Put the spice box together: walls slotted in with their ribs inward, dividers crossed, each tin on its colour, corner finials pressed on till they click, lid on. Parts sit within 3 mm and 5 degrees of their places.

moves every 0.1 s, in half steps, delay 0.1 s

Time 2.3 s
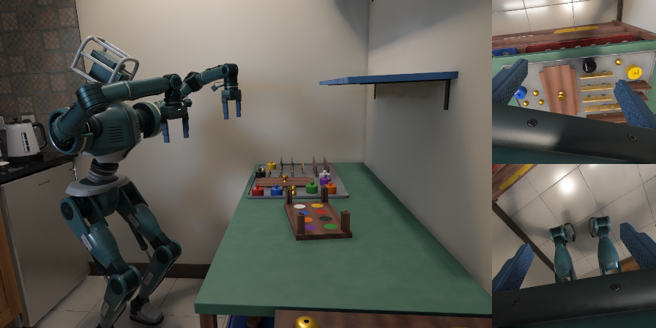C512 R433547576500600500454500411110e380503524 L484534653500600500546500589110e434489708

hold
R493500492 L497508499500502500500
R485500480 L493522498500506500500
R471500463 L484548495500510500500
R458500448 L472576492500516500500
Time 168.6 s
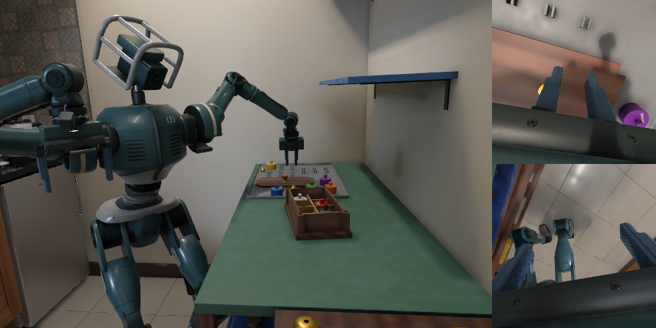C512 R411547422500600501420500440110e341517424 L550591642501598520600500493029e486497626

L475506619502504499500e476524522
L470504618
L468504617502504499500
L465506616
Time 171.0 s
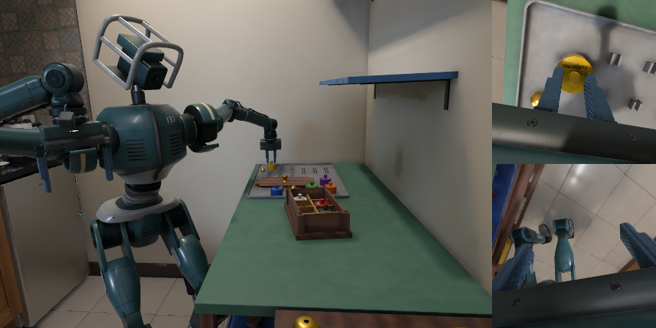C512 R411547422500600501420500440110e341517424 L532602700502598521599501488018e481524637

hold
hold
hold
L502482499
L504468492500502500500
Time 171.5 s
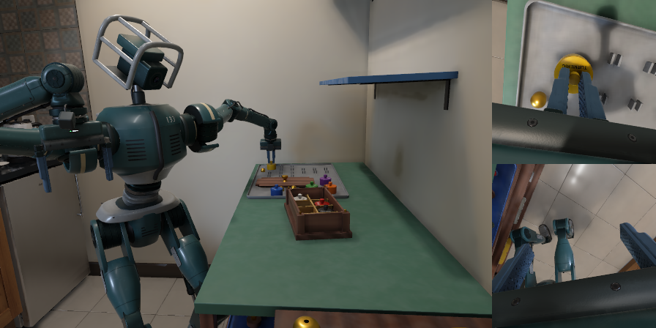C512 R411547422500600501420500440110e341517424 L532600700502598521599501488013e481524637

L511466467500508500500
L521472439499516498500
L531478411499524498500
L537484390500528500500e484438484
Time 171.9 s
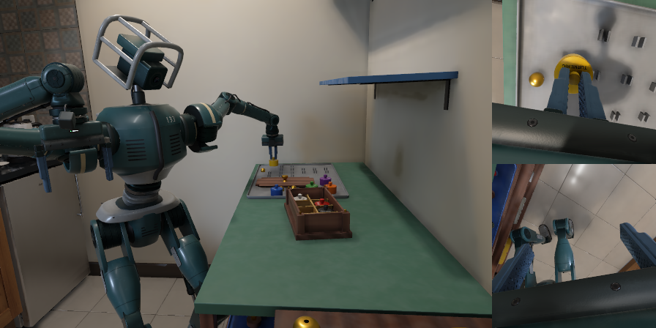C512 R411547422500600500420500440110e341517424 L536594687505598521597500476013e476513636

L538488381498530501500e496442480
L537488377498530501500
L533488378498530501500
L533488378498530501500
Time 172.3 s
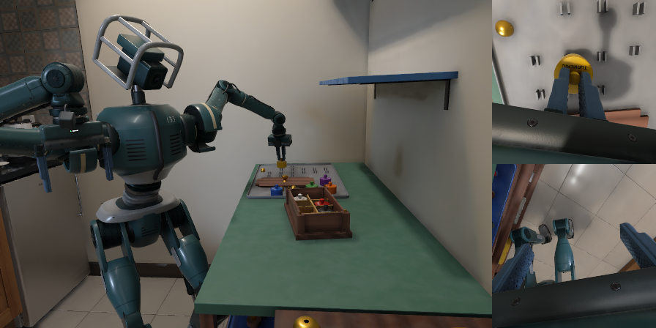C512 R411547422500600500420500440110e341517424 L544591660509598519589500455013e476501631

L533488378498530501500
L531488379500532500500
L527488378500532500500
L524486377498530501500
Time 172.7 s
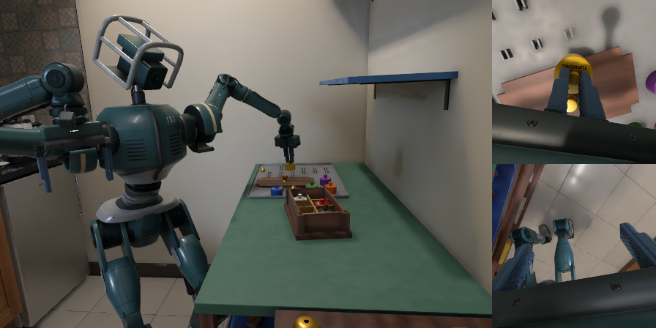C512 R411547422500600500420500440110e341517424 L551588633513598517576501435013e480496628

L524486377498530501500e528486483
L522488378498532501500e534488481
L520488376498532501500
L517486375497532499500
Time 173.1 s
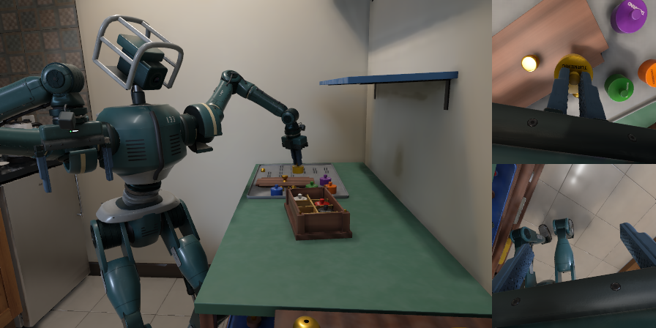C512 R411547421500600501420500440110e341517424 L556585606516598513558501419013e487493624

L515486376499532498500
L515486376500532500500
L513486374498532501500
L511486375498532501500
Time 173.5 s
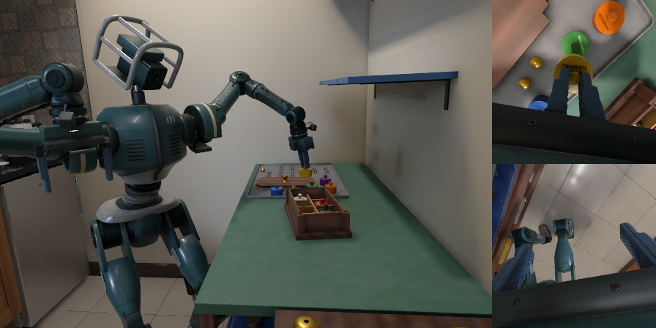C512 R411547421500600501420500440110e341517424 L559581578519598508536501407013e498496620

L506486374498532501500
L505488377500532500500
L503492382498530501500
L501498391498528501500
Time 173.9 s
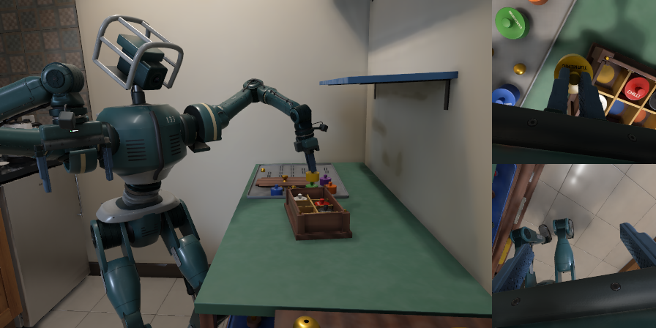C512 R411547421500600500420500440110e341517424 L560579551520598503512501401013e514507613

L502504420497520499500
L501508451499512498500e533548479
L499504477
hold
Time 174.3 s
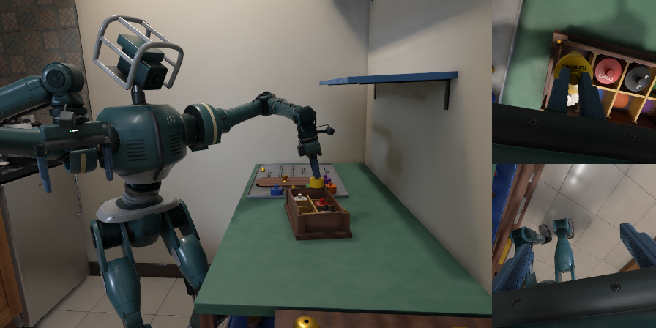C512 R411547421500600501420500440110e341517424 L561580539521598501502501400013e523519608

hold
hold
L501510497498502501500
L503522495
L503532497
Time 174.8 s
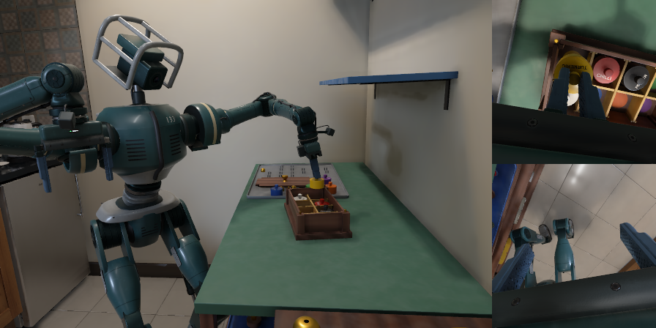C512 R411547421500600501420500440110e341517424 L561582538521598500501500400013e523520608

L502538499
L500544500
L500546500
L500544500
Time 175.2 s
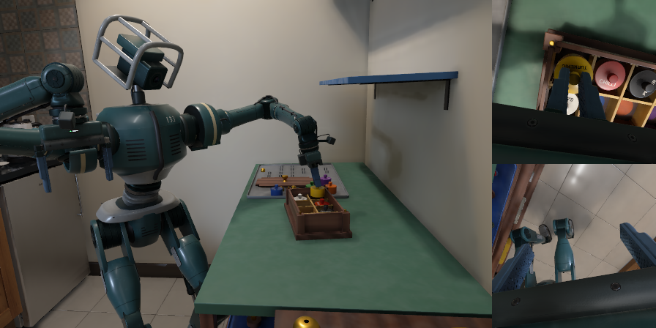C512 R411547421500600501420500440110e341517424 L561590538521598500501500400013e525523607

L498538501
L498526501
L500516500
hold
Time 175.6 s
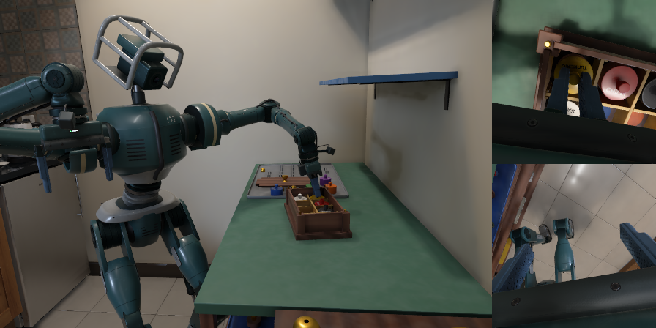C512 R411547421500600501420500440110e341517424 L561597538521598500501500400013e525526607

L500508500
hold
hold
L502500499500500500500
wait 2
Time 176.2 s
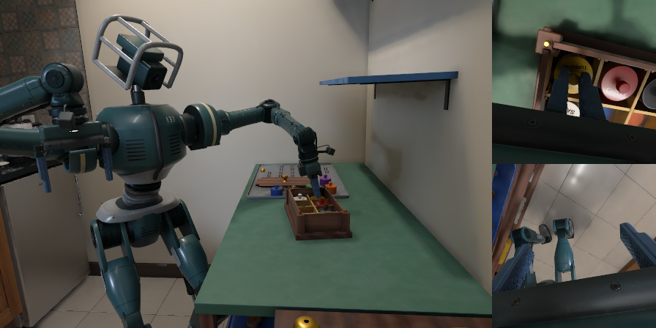C512 R411547422500600501420500440110e341517424 L561597538521598500501500400013e525526607

hold
L498502501500500500510
hold
hold
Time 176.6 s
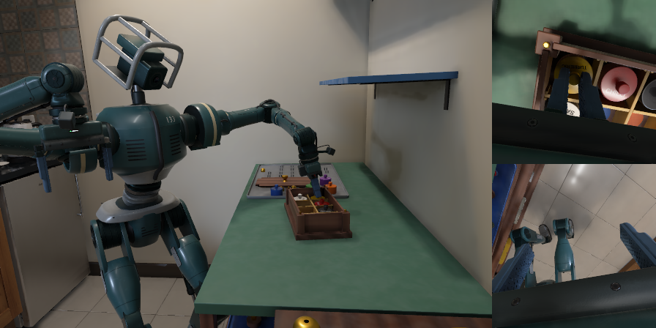C512 R411547421500600501420500440110e341517424 L561598538521598500501500400022e525526607

hold
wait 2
L500486500
L500472500
L503454503501498502500
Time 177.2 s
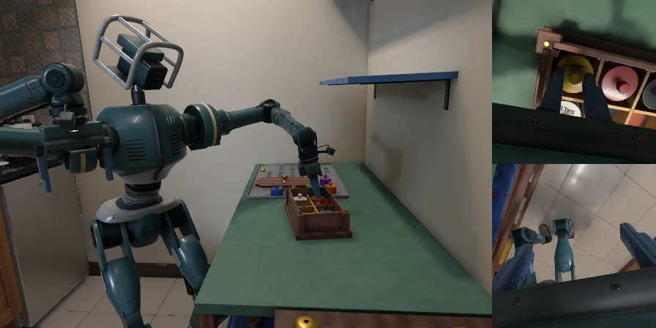C512 R411547422500600501420500440110e341517424 L561596538521598500501499400023e525524607

L509446514499498503503
L521462540500494506500
L534484567501490508500
L547500588499486511500
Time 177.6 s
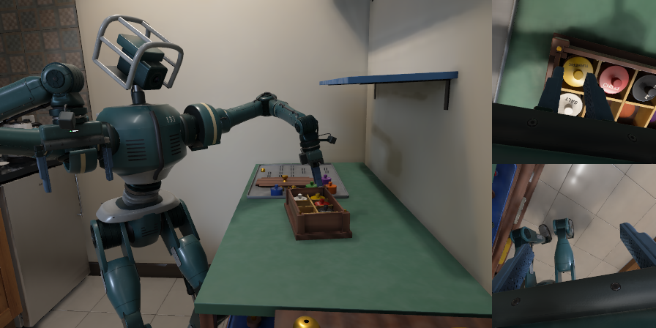C512 R411547421500600501420500440110e341517424 L564587544518598500505500400026e521514610

L553508603500484513504
L554518605500484515500
L553526601498484513500
L549530596498486513500
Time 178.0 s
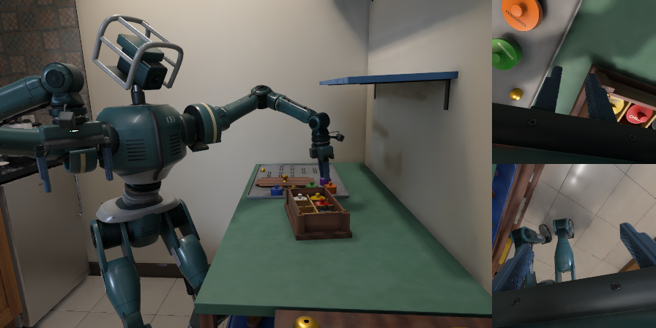C512 R411547421500600501420500440110e340517424 L576589566507600501517500401030e517511612

L544526587499488511500
L530520562500490506500
L518512536499494504500
L510504518
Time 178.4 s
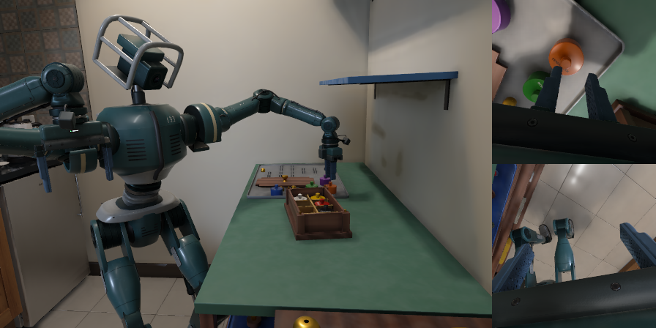C512 R411547422500600501420500440110e340517424 L584595583500600499525499403030e519516612

hold
L499500498
hold
hold
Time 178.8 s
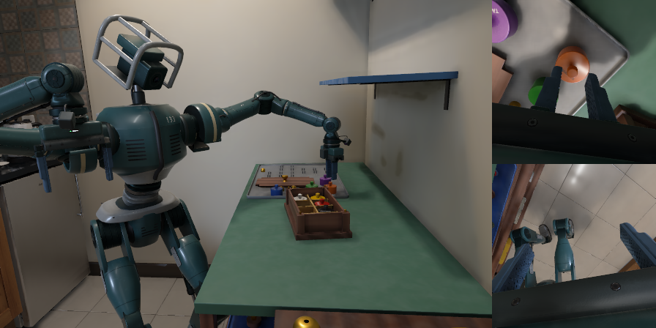C512 R411547421500600501420500440110e341517424 L585595584500600499526499403030e519516612

Le499510504
Le497518509
Le497526511
Le497526511
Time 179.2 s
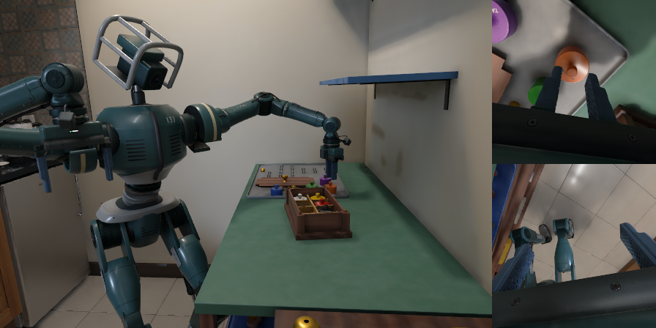C512 R411547422500600501420500440110e341517424 L585595584500600499526499403030e519520614

Le499524509
Le500522506
Le499518504
Le499518504
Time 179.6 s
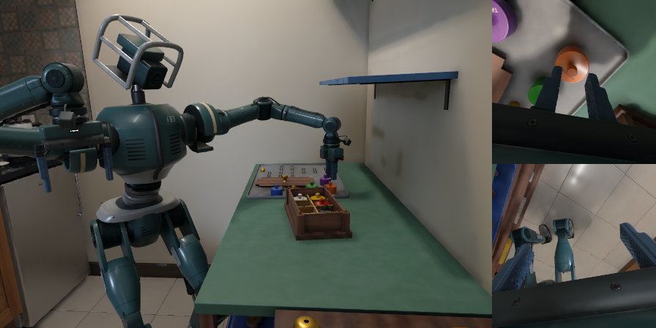C512 R411547422500600501420500440110e340517424 L585595584500600499526499403030e518524615

Le501520504
Le499520504
L500500500
Le499520504
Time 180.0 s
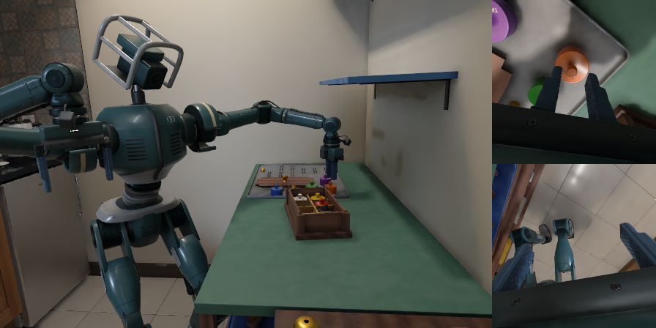C512 R411547422500600501420500440110e341517424 L585595584500600499526499403030e518528616

hold
Le501516502
Le501518502
hold
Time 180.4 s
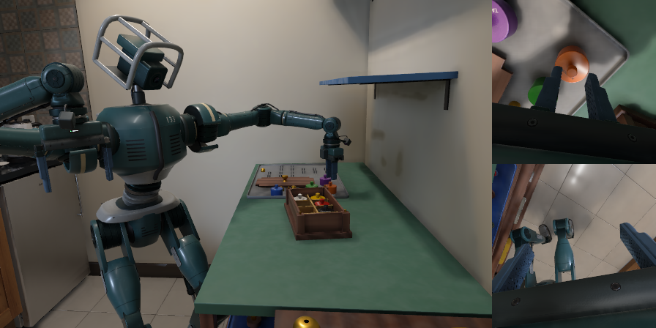C512 R411547421500600501420500440110e341518424 L585595584500600499526499403030e518532617

hold
hold
L500502500
L496514501502498499500
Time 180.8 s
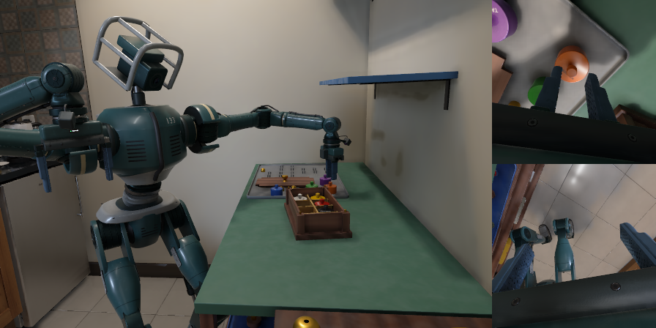C512 R411547421500600501420500440110e341518424 L585595584500600499526499403030e518532617

L494526502
L496532501
L498530501
L498518501
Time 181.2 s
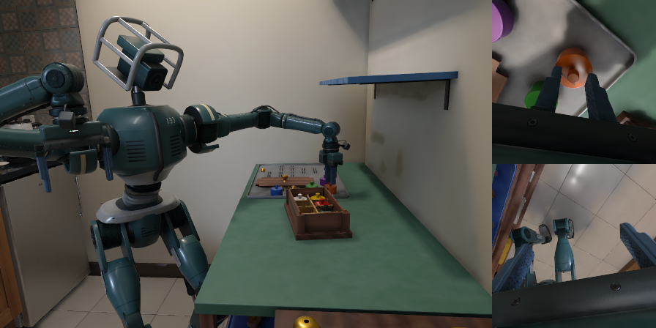C512 R411547422500600501420500440110e341518424 L584601584500600500527500404030e518532617

L500506500
hold
L500500500500500500479
hold
hold
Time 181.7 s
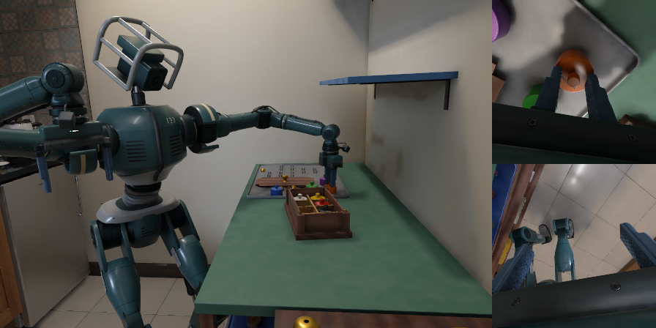C512 R411547422500600501420500440110e341518424 L584602584500600500527500404025e518532617

hold
hold
hold
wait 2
L500484500
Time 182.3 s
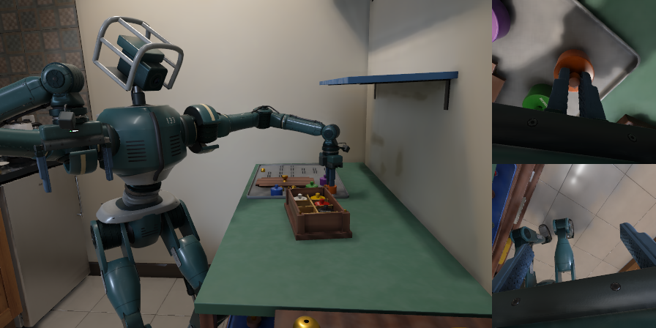C512 R411547421500600501420500440110e341518424 L584602584500600500527500404013e518532617

L498466494
L487452471500502500500
L472444444501504502500
L463440424501506502500
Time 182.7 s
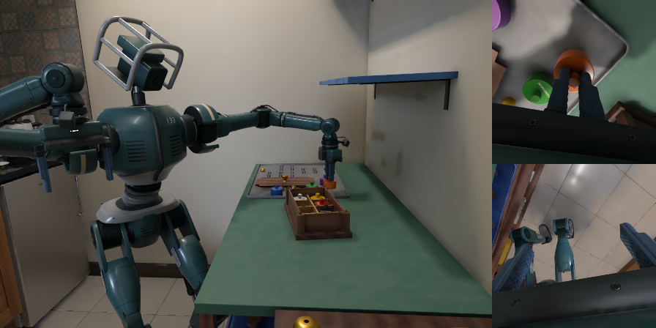C512 R411547422500600501420500440110e341518424 L581592578500600500525500403013e517532617

L457438411500508500500
L453442404500510500500
L452452402500510500500
L451472398499510503500
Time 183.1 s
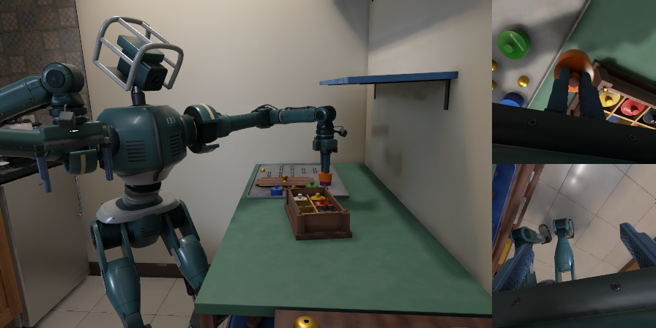C512 R411547422500600501420500440110e341518424 L571580557500600501518501402013e521533613

L450492394499510503500
L447502393500510500500
L447504391500510500500
L447506393498510501500
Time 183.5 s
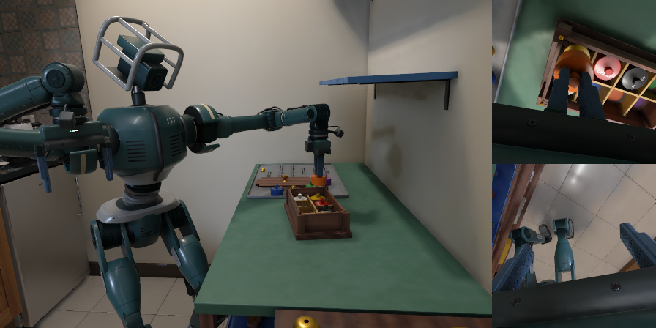C512 R411547422500600501420500440110e341518424 L559579533500600501511501401013e530535601

L448506395498510501500e536508428
L449504399500508500500e534504420
L454504408500508500500
L467504435498506501500
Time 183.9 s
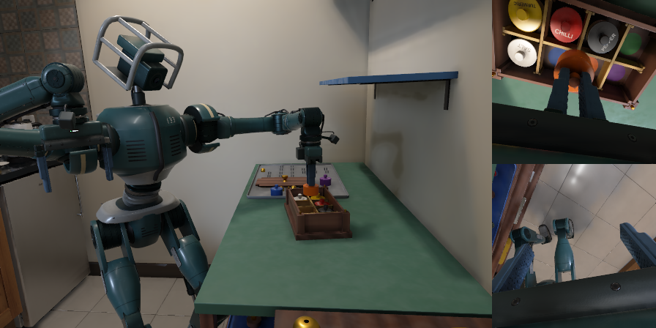C512 R411547421500600501420500440110e341518424 L548580511500600501504501400013e537537584

L481502460498504501500
L492500482
hold
hold
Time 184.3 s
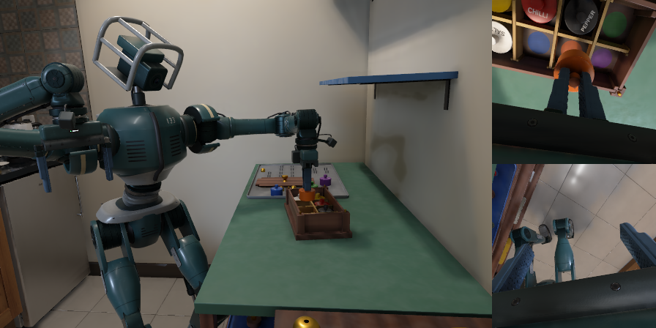C512 R411547421500600501420500440110e341518424 L546580506500600500502500400013e538538579

hold
hold
L497510505
L496520508
L498530507
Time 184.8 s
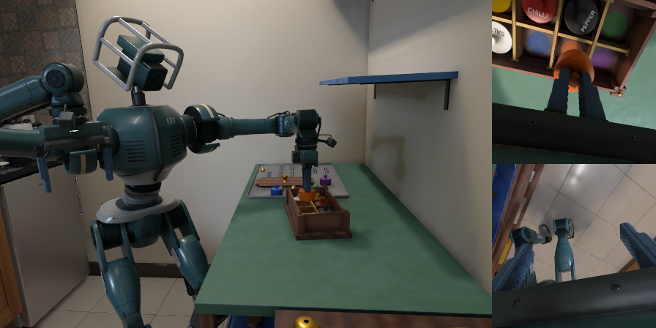C512 R411547421500600501420500440110e341518424 L545582507500600500502500400013e538538580

L501538502
L500544500
L500546500
L501544502
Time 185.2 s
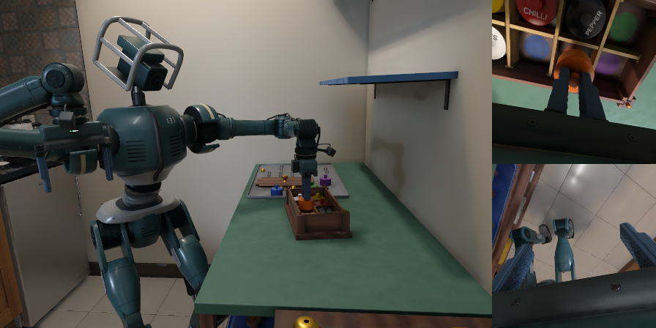C512 R411547421500600501420500440110e341518424 L545591507500600500502500400013e538541581

L500538500
L500526500
L498516501
L500508500
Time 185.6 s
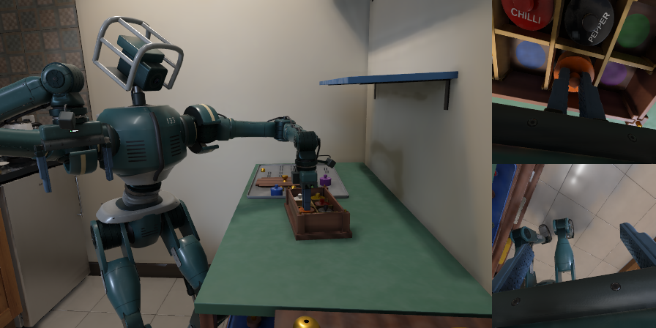C512 R411547421500600501420500440110e341518424 L545598507500600500502500400013e537542581

hold
L500502500
hold
L500502500500500500510
hold
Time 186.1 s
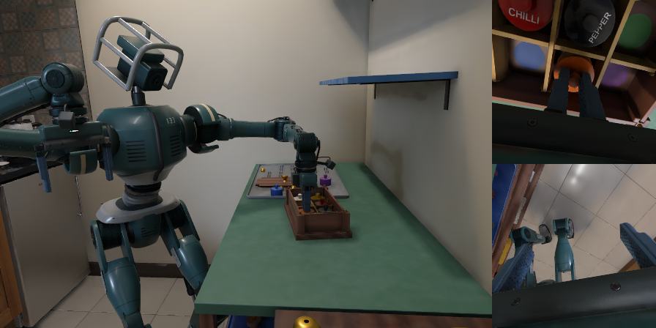C512 R411547422500600501420500440110e341518424 L545599507500600500502500400013e537542581

hold
hold
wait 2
L500486500
L499470503
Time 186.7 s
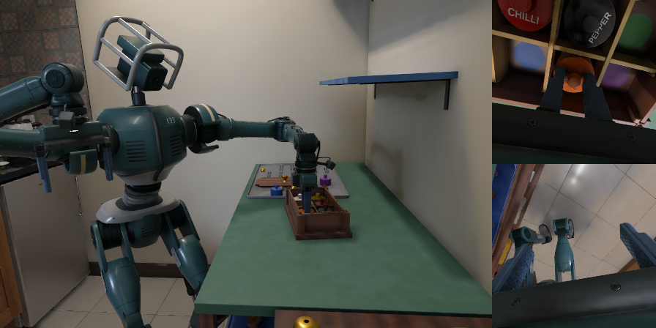C512 R411547421500600501420500440110e341518424 L545599507500600500502500400023e537542581

L497458511
L494454527501498502503
L489466558499494504500
L483482587501492508500
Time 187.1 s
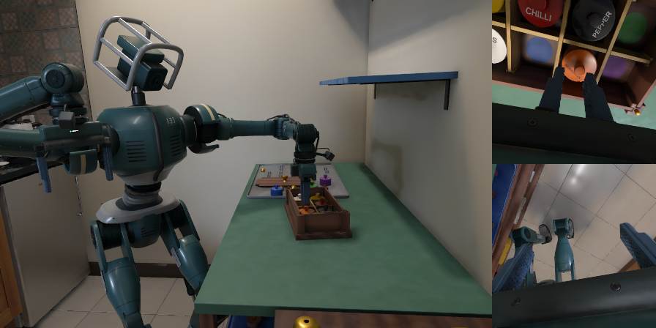C512 R411547421500600501420500440110e341518424 L544590512499600500503500400026e536539588

L478490603501490508500
L476492608499490509503
L475492613499490511500
L477494612501490510500e426472592
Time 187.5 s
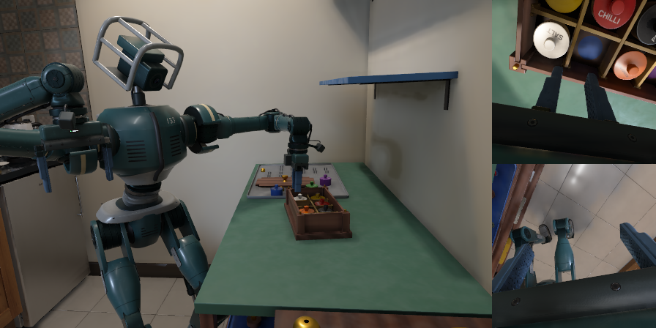C512 R411547421500600501420500440110e341518424 L539587535493600499511500401029e523533611

L477498612501490508500e416480587
L476504610499490509500e406478582
L476514610499490509500e407476565
L478524610501490508500e408480554
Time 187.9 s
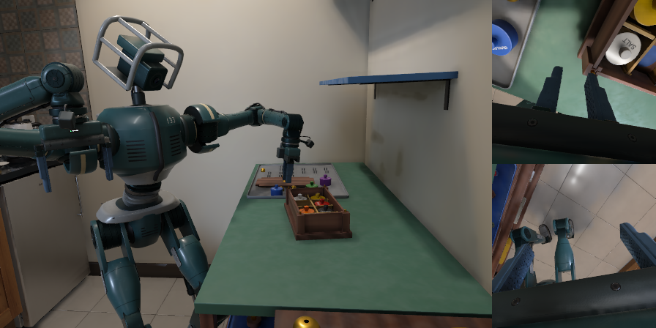C512 R411547422500600501420500440110e341518424 L534588559486599497519500402029e503528628

L479526601499490509500e416486541
L480524590498492507500
L485518566499494504500
L491510538501496504500
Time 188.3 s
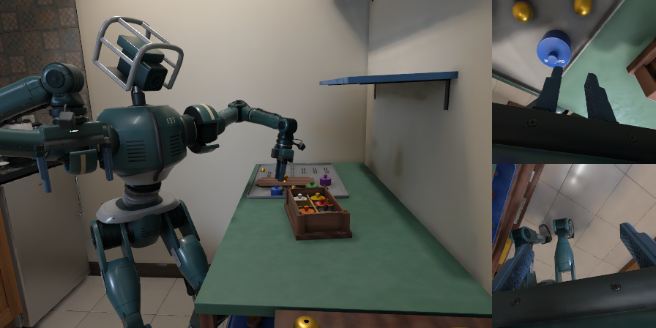C512 R411547422500600501420500440110e341518424 L529593580481598494525499403029e486525635

L497504518
hold
L500500500
hold
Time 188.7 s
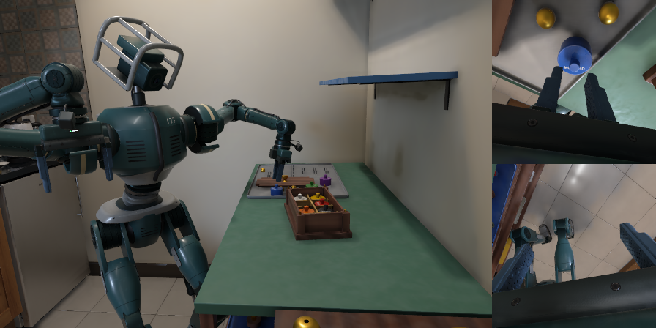C512 R411547421500600501420500440110e341518424 L528594584480598495526500404029e485525636

L500504500
L500516500
L500528500
L500534500
L500532500
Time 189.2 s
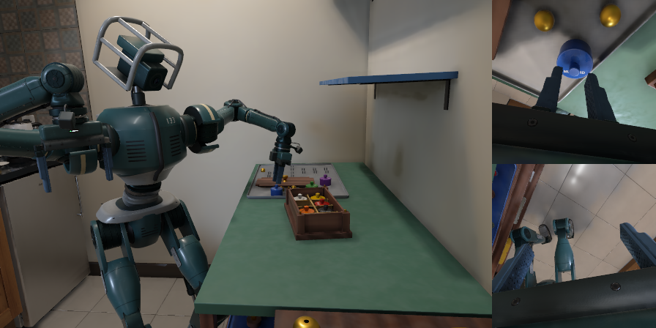C512 R411547422500600501420500440110e341518424 L528598584480598495526500404029e487525635

L500518500
hold
hold
L500500500500500500480
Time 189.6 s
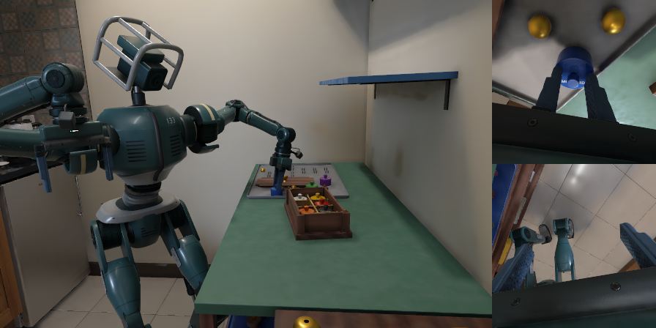C512 R411547422500600501420500440110e341518424 L528602584480598495526500404029e487525635

hold
hold
hold
hold
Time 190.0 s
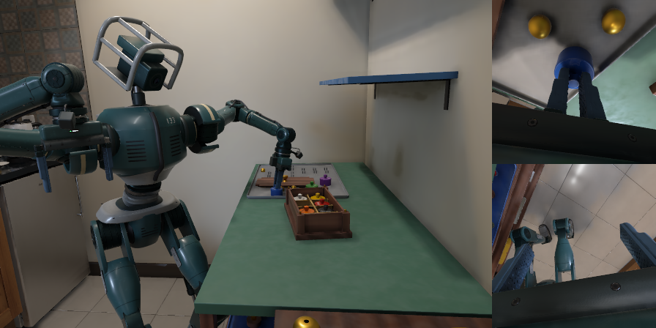C512 R411547422500600501420500440110e341518424 L528602584480598495526500404013e487525635

hold
L500486500
L499470498
L502456487500502500500e500502500
L507446470500504500500e515506495
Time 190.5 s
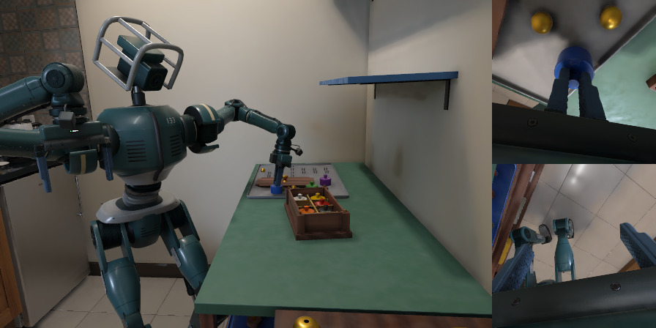C512 R411547422500600501420500440110e341518424 L528596582480598495526500403013e486525635

L517446442500506500500e547510483
L524450417500510500500
L527454406500512500500
L526456402498510501500
